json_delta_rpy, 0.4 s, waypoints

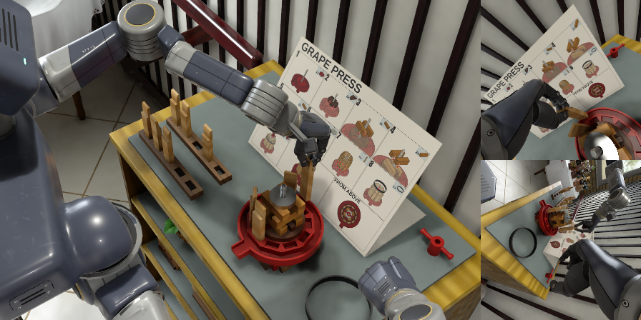R 466 -460 237, 57 1 -82, -2 100 0, 29, tips 15 16 125, 15 77 125, 6 43 74, -10 41 66, -21 39 60. L 571 -115 196, -1 1 -100, -100 0 1, 2, tips 15 -36 124, 25 -51 126, 7 -54 125, -10 -43 56, -22 -42 51. Base. Camera -27 -725 1143, 38 55 -75, 82 -57 0

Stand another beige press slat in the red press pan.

{"right": {"position": {"x": -0.1, "y": 0.5, "z": 0.5}, "rotation": {"roll": -0.1, "pitch": 0.0, "yaw": 0.0}, "thumb": {"thumb_x": -0.1, "thumb_y": 0.0, "thumb_z": 0.0}, "index": {"index_x": 0.0, "index_y": -0.5, "index_z": 0.0}, "middle": {"middle_x": 0.0, "middle_y": 0.4, "middle_z": -0.5}, "ring": {"ring_x": 0.0, "ring_y": 0.0, "ring_z": -0.9}, "little": {"little_x": 0.3, "little_y": -0.1, "little_z": 0.0}}, "left": {"position": {"x": -16.2, "y": -25.1, "z": -4.3}, "rotation": {"roll": -0.2, "pitch": -0.3, "yaw": 0.0}, "grip": 0.00, "thumb": {"thumb_x": 4.1, "thumb_y": -30.0, "thumb_z": -13.7}, "index": {"index_x": -5.0, "index_y": 13.0, "index_z": -6.0}, "middle": {"middle_x": -2.1, "middle_y": 14.0, "middle_z": -8.0}, "ring": {"ring_x": -0.2, "ring_y": -0.4, "ring_z": -0.3}, "little": {"little_x": 0.5, "little_y": 0.0, "little_z": 0.1}}, "base": {"forward": -0.2, "left": 0.1, "turn_left": 0.0}}
